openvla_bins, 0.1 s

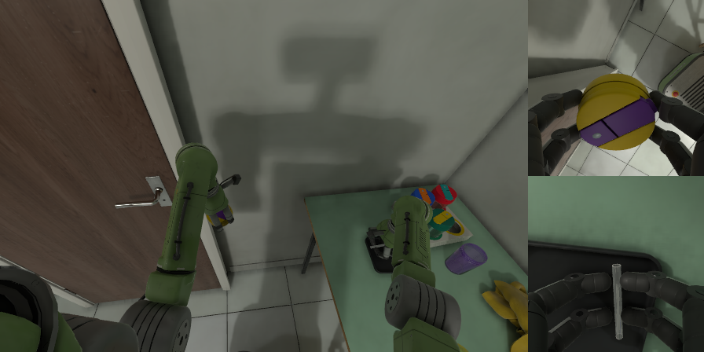R 427 264 846, -1 65 76, -16 -75 64, 7, tips 18 -11 131, 18 11 131, -18 12 131, -18 -12 131. L -137 113 685, 2 55 84, 53 70 -47, 62, tips 19 38 146, 18 -40 146, -18 -37 146, -18 38 146. Base. Camera 801, 0 -68 -73

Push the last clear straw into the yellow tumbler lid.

128 128 128 128 128 128 0 128 129 128 128 126 128 128 125 128 128 130 128 128 128 128 128 128 128 96 128 130 129 128 126 130 128 125 130 128 131 129 128 128 128
